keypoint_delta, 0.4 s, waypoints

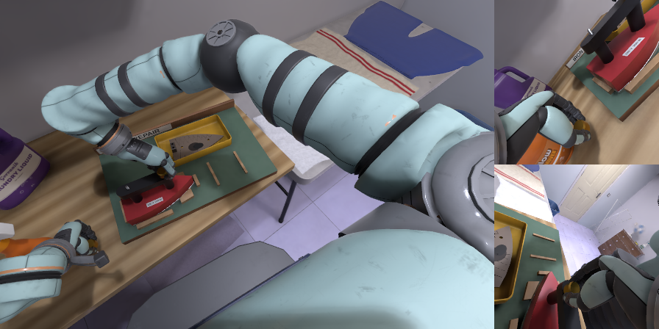R -182 485 268, 0 100 1, 96 0 -26, 16, tips 13 26 104, 18 54 105, 3 54 105. L -337 565 124, 0 100 0, 47 0 -88, 15, tips 12 -23 105, 18 -49 106, 4 -51 105. Base. Camera 621, 3 86 51, 100 -3 0

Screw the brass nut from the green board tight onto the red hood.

R502499499525501509474501489t501514496i499490497m500496498 L500500500494500512507499487t502483495i499511496m500506497
